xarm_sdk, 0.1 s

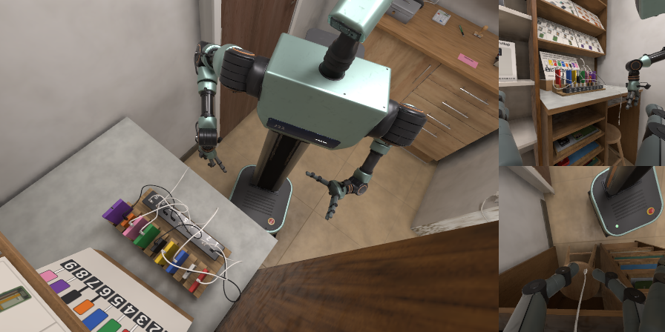R 118 -336 814, -7 -8 -99, 38 92 -10, 59, tips 0 -13 146, 12 104 128, -12 23 147. L 164 170 947, 56 -80 20, -81 -58 -5, 126, tips 0 96 132, 12 -103 128, -12 -103 128. Base. Camera 585 -99 1848, -44 -3 -90, -31 94 12
right.set_servo_cartesian([118.0, -335.7, 814.5, -174.4, -2.1, 157.6])
right.set_gripper_position(397)
right.move_thumb(0.0, -12.8, 146.0)
right.move_index(11.5, 103.5, 128.3)
right.move_middle(-11.5, 22.9, 146.6)
left.set_servo_cartesian([163.8, 169.7, 947.4, -13.5, -78.1, 138.6])
left.set_gripper_position(850)
left.move_thumb(0.0, 96.1, 132.4)
left.move_index(11.5, -103.3, 128.0)
left.move_middle(-11.5, -103.3, 128.0)
base.move(0.0, 0.0, 0.0)

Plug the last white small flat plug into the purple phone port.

right.set_servo_cartesian([118.3, -338.3, 778.6, -172.2, 4.0, 154.7])
right.set_gripper_position(391)
right.move_thumb(0.0, -12.6, 146.0)
right.move_index(11.5, 103.6, 128.3)
right.move_middle(-11.5, 22.8, 146.7)
left.move_thumb(0.0, 96.0, 132.5)
left.move_index(11.5, -103.4, 127.9)
left.move_middle(-11.5, -103.4, 127.9)
base.move(0.0, -0.1, 0.0)
